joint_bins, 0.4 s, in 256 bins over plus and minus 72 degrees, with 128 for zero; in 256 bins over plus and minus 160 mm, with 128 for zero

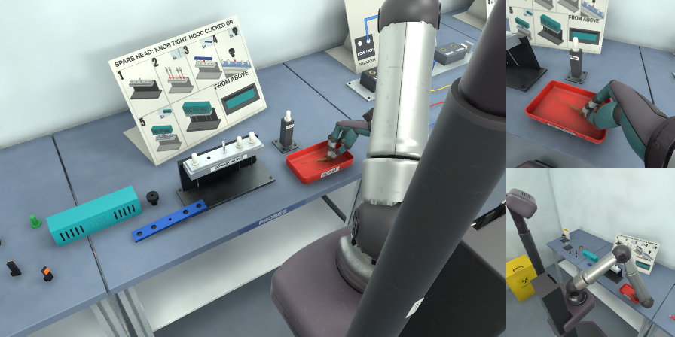R joints 38 52 -17 102 80 61 -102, 444 -228 888, 1 50 -87, 100 -1 0, 0, tips 14 41 123, 23 48 125, 6 55 124, -10 42 57, -22 41 52. Torso joints 728. Base. Camera -160 380 1657, 61 -35 -71, -49 -87 1

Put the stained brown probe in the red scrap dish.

128 128 128 128 128 128 128 72 127 116 129 128 140 128 128 136 129 128 127 133 128 127 132 128 128 128 128
